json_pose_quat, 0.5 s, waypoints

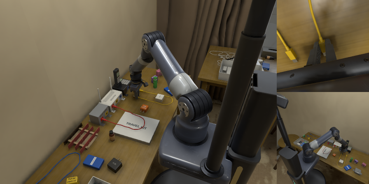R 494 -327 17, 0 0 -100, -3 100 0, 14. Base. Camera -10 667 894, 35 -72 -60, -91 -41 -4
{"arm": {"position": [0.494, -0.327, 0.017], "rotation": [0.002, 0.015, -1.000, 0.000], "gripper": 0.014}, "base": [0.000, 0.000, 0.000]}

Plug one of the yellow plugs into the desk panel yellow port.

{"arm": {"position": [0.486, -0.346, 0.112], "rotation": [0.001, 0.015, -1.000, 0.000], "gripper": 0.000}}
